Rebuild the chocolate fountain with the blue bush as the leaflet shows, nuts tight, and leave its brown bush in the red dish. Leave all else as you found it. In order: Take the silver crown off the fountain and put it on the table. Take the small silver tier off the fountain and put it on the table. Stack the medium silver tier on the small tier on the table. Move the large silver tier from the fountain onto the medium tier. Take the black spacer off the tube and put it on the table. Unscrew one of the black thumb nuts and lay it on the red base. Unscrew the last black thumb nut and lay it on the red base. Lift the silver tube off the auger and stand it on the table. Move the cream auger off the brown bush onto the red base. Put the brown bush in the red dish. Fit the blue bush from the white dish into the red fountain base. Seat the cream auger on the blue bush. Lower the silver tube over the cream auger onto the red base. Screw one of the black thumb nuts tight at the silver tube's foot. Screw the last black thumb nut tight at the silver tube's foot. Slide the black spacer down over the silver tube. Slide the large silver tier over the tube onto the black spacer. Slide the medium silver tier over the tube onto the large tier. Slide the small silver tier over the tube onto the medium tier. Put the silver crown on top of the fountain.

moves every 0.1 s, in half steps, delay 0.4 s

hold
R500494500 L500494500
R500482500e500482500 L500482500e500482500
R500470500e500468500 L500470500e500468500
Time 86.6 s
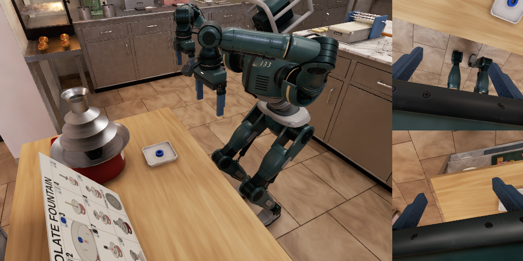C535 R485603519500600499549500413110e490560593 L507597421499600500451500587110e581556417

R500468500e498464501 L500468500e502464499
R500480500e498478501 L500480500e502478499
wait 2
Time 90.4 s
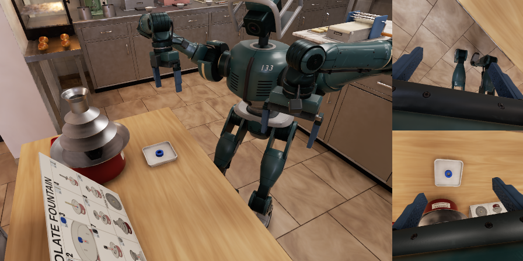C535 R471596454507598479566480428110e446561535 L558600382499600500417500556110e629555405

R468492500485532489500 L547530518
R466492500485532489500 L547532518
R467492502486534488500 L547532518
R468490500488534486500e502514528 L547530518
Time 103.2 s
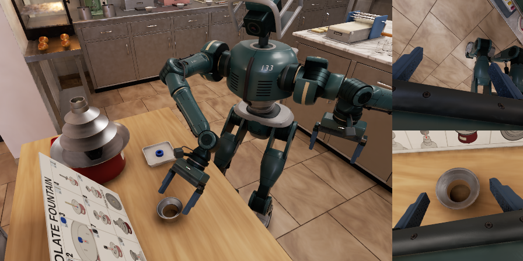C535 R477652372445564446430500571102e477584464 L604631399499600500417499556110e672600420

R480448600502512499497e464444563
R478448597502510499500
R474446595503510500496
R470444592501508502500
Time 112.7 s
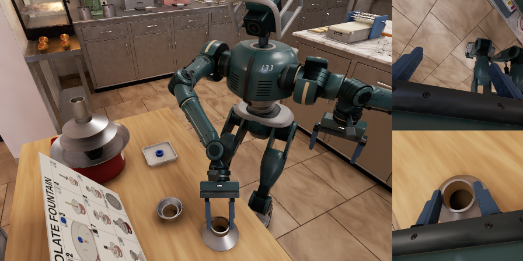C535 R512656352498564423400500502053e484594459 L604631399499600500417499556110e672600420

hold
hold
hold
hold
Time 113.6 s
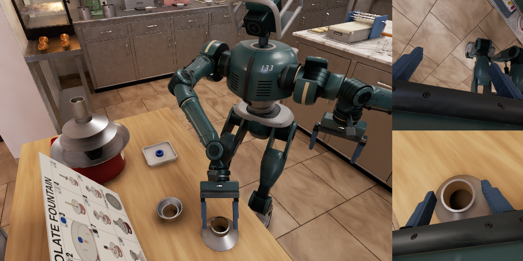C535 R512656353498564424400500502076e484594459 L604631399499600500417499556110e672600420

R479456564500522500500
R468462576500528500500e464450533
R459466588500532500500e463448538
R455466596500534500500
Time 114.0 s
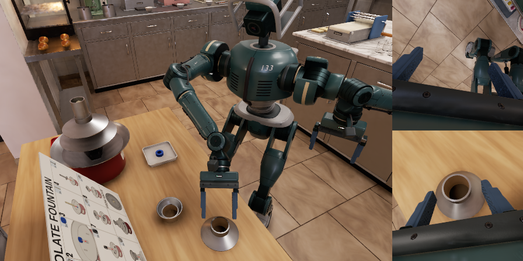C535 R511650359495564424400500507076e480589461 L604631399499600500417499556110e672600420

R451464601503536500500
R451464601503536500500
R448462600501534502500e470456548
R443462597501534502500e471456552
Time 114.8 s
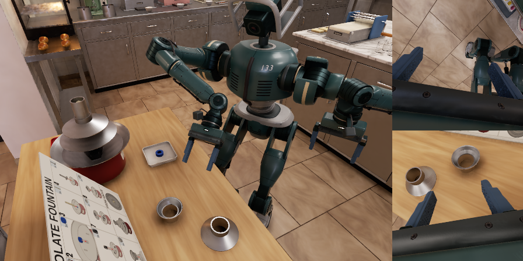C535 R494634397462564433413500549076e464570478 L604631399499600500417499556110e672600420

R417456573503526500500e465480581
R411456565503524500500e467488585
R406458554502520499500e469496588
R401458543500518500500e471504584
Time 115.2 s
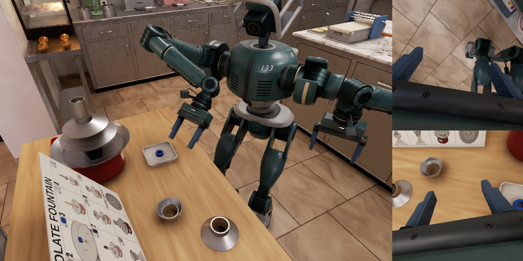C535 R480625416448564443426500567076e458563491 L604631399499600500417499556110e672601420

R397460531500514500500e476510576
R396462520501510502500e480514565
R394466506501506502500e485516552
R392466496
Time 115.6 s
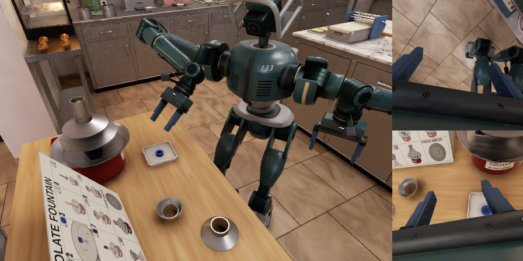C535 R461616429441564452437501578076e450560510 L604631399499600500417499556110e672600420

R391468489500498500500
R394470485500494500500
R396470485498490501500
R403470491498488501500
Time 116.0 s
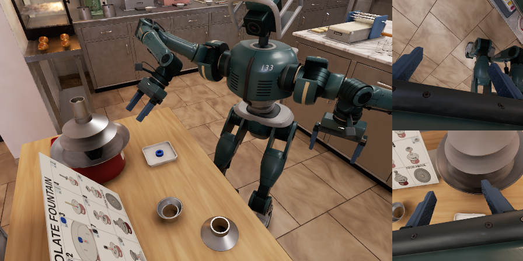C535 R439608432437564456442500582076e446563524 L604631399499600500417499556110e672600420

R424474500498486501500e497508520
R447478505500488500500
R475486506
hold
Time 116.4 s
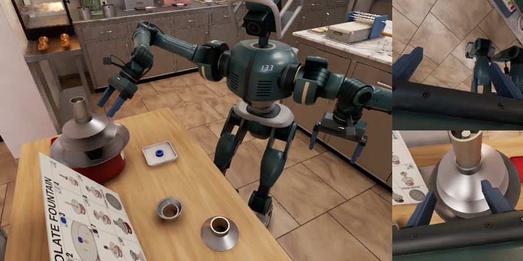C535 R417602430440565453438500579076e443567530 L604631399499600500417499556110e672600420

R500500500498500501500
R500500500
hold
R499502498
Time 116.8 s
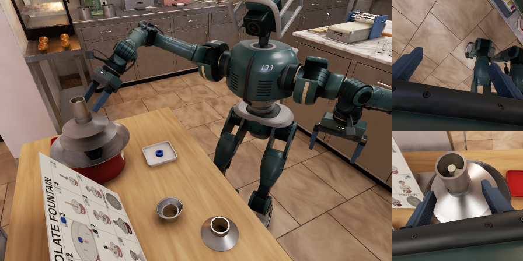C535 R407598430443565449433500574076e443568533 L604631399499600500417499556110e672600420

R491510491
R484520484
R478528479
R477528477
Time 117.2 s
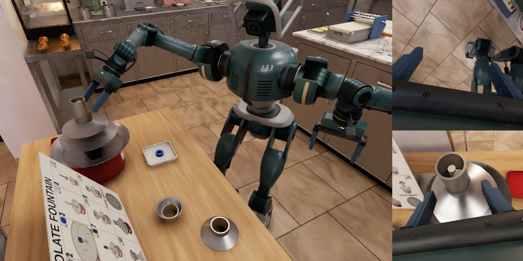C535 R407598430443564449433500574076e443569533 L604631399499600500417499556110e672600420

R479524481
R482518486
hold
R498502497
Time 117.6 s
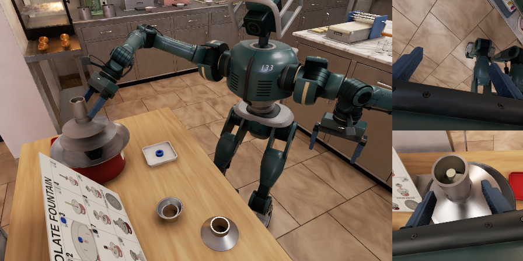C535 R404602428443564449433500574076e442570530 L604631399499600500417499556110e672600420

hold
R500500500500500500488
hold
hold
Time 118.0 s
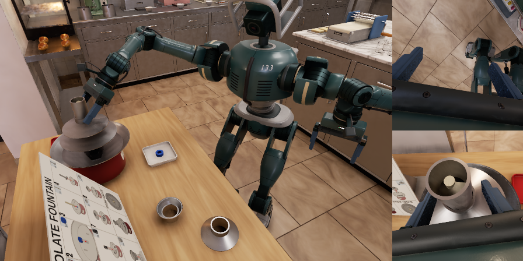C535 R400606424443564449433500574076e442571527 L604631399499600500417499556110e672600420

hold
R500500500500500500486
hold
hold
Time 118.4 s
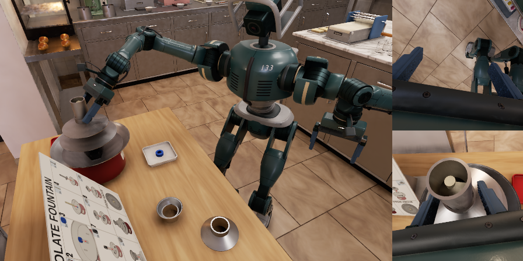C535 R400606424443564449433500574064e442571527 L604631399499600500417499556110e672600420

hold
hold
R500500500500500500496
hold
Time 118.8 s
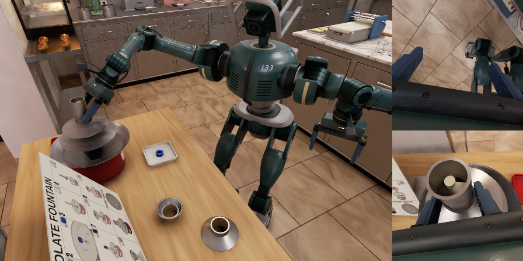C535 R400606424443564449433500574053e442571527 L604631399499600500417499556110e672600420

hold
R500486500
R500468500
R502440499
R502422499
R500412500e516466491
R500414500
R500430500
R502448499
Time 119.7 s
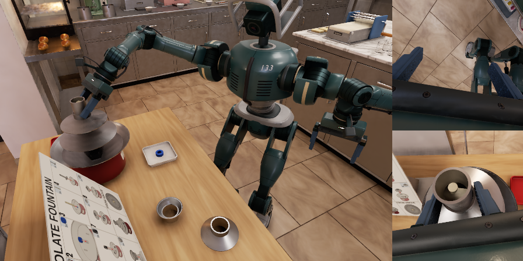C535 R400599424443564449433500574053e443569526 L604631399499600500417499556110e672600420

R500472500
hold
hold
hold
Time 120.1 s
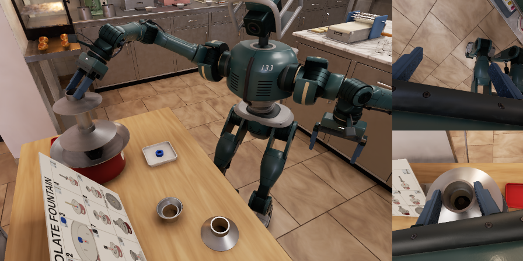C535 R401582424443564449433500574053e446563524 L604631399499600500417499556110e672600420

R516502488
R535502477500498500500
R555488466501494502500
R566470458500492500500
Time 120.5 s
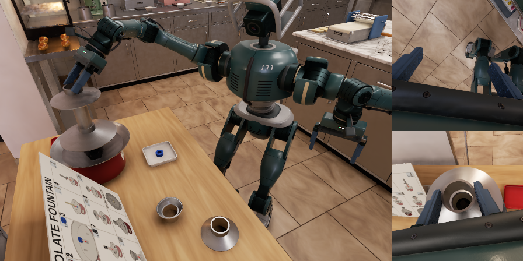C535 R401579424443564449433500574053e446562524 L604631399499600500417499556110e672600420

R577454453500490500500
R582448449500488500500e529466462
R585452447500484500500e533466460
R588460445500484500500
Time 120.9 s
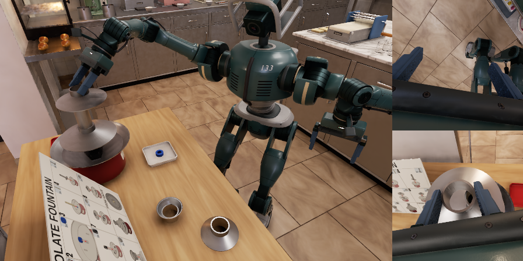C535 R409578419444564447431500573053e447561521 L604631399499600500417499556110e672600420

R590478441500484500500
R594494438498482501500
R590514441498480501500
R590528444500480500500
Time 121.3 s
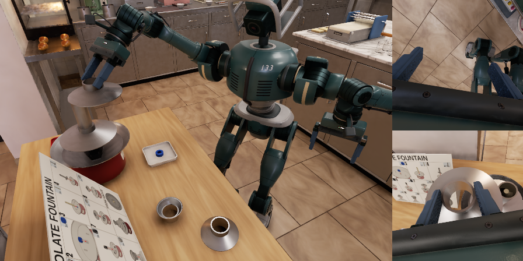C535 R426568408450565442425500566053e453554513 L604631399499600500417499556110e672600420

R587542443499480498500
R584552445500480500500e517508461
R581558448500480500500e515510462
R580562451500478500500e512516462
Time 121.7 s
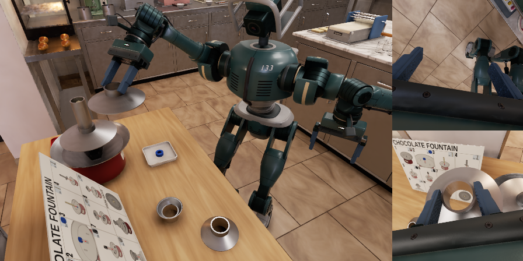C535 R445568395458564436417500555053e459552503 L604631399499600500417499556110e672600420

R576568451499478498500e509522461
R571572455499480498500
R569576456500480500500
R570578457500480500500
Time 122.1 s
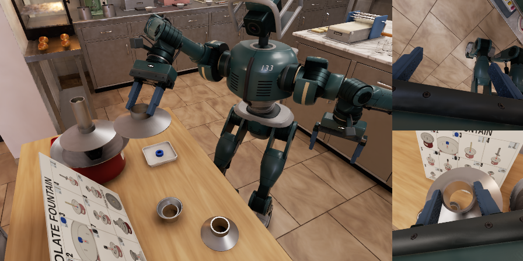C535 R461578385466564432410500544053e462554495 L604631399499600500417499556110e672600420

R566576458500482500500
R564578459500482500500
R564580459500482500500
R563580460498484501500
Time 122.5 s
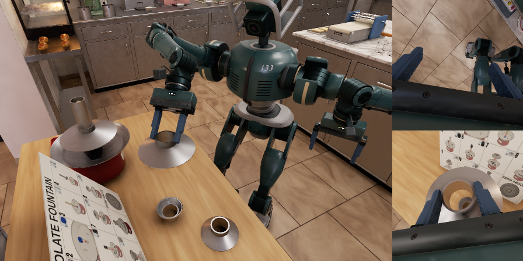C535 R478595374478564427404500528053e464559486 L604631399499600500417499556110e672600420

R563580460498486501500
R562580463500486500500e536544455
R564582462500488500500e542546456
R561578464499490498500e545548456
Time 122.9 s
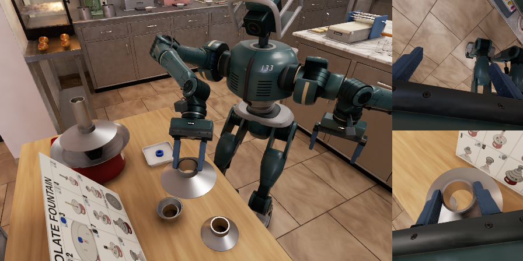C535 R492612365488565425401500515053e468568476 L604631399499600500417499556110e672600420

R551568471499492498500
R535556480
R517548490500498500500
R506544498500498500500
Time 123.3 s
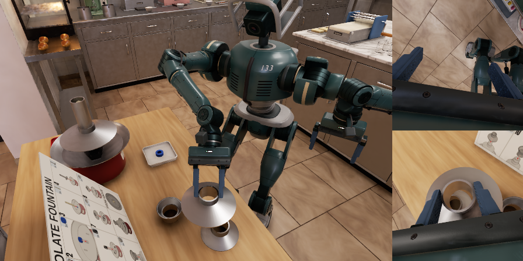C535 R506630356495564424400500506053e476577466 L604630399499600500417499556110e672600420

R500532500
R500522500
R500510500
hold
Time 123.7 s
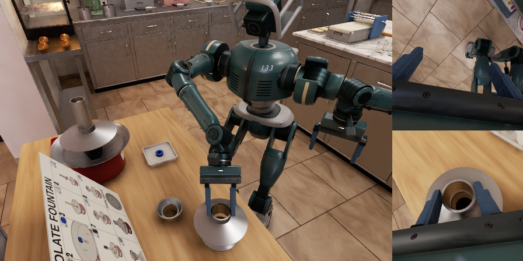C535 R512642352498564424400500503053e483586460 L604631399499600500417499556110e672600420

hold
R498500501500500500523
hold
hold
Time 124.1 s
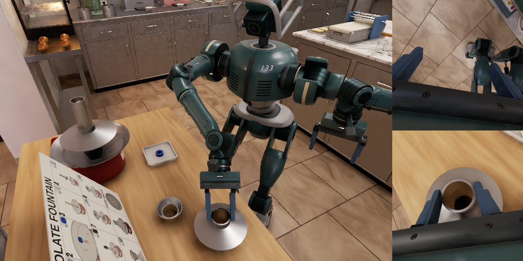C535 R512646352498564423400500502053e483589460 L604631399499600500417499556110e672600420

hold
hold
hold
hold
hold
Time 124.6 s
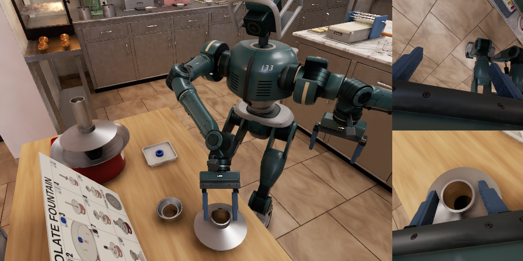C535 R512646352498564423400500502068e483589460 L604631399499600500417499556110e672600420

R501490512
R500478527500502500500
R496464540500508500500
R489456547501516502500
R480458558501522502500e477448526
R473466568500526500500e473450531
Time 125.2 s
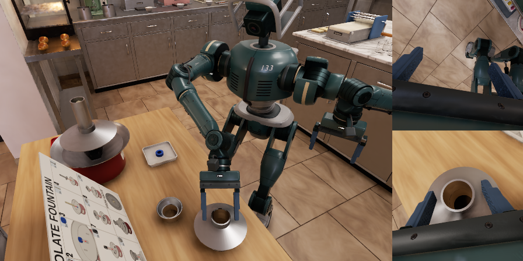C535 R512645353498564423400500502076e482588460 L604631399499600500417499556110e672600420

R465474586502530499500e468454538
R462478598502534499500e467456540
R460476602500536500500e471456542
R456476604501536502500e472458544
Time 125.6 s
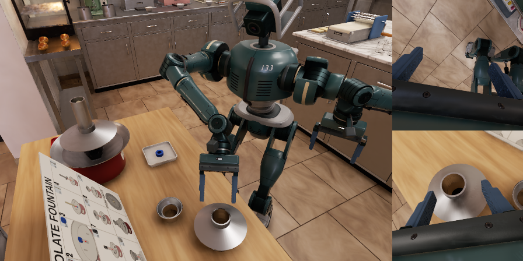C535 R510637363490564424401500512076e476579465 L604631399499600500417499556110e672600420

R452478602503536500500e472464544
R448476600502536499500e472468547
R442474598500534500500e472466554
R435474595501532502500
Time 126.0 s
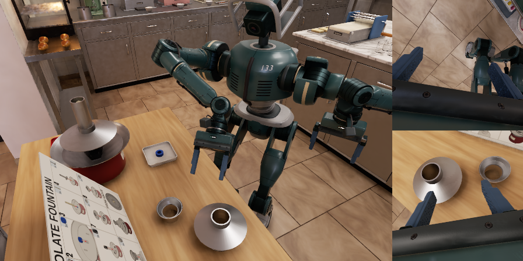C535 R502631383473564428406501535076e470569474 L604631399499600500417499556110e672600420

R428474588503530500500
R420476581503528500500
R413476574503528500500e464488574
R407476563503524500500e467492578
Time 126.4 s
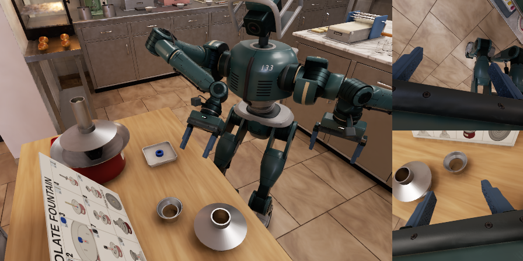C535 R492626404457564436418501557076e463562484 L604631399499600500417499556110e672600420

R401476551500522500500e466500580
R397478541500518500500e467510578
R395480528501514502500e471516570
R391480516501510502500e475520562
